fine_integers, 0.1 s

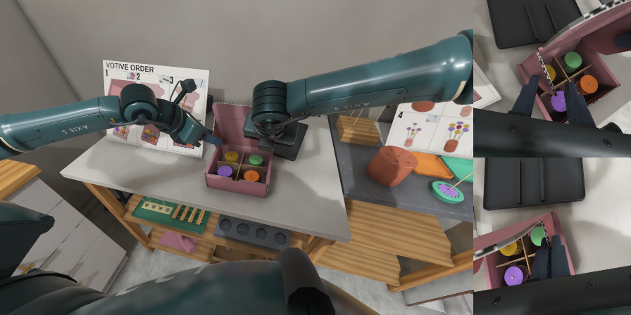R 501 39 160, 57 -1 -82, -5 -100 -2, 2. L 483 194 158, 56 -45 -70, -62 -78 1, 37. Base. Head 16 44. Camera 108 22 476, 69 19 -70, 27 -96 0
50117,3909,15955,-29927,839,-9305,209,48273,19432,15849,25337,-8769,10571,3669,0,0,0,2724,7720

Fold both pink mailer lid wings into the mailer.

48182,3948,13935,-28657,737,-12537,0,46355,19498,14025,24882,-9518,10305,3624,1,3,-1,2702,7725
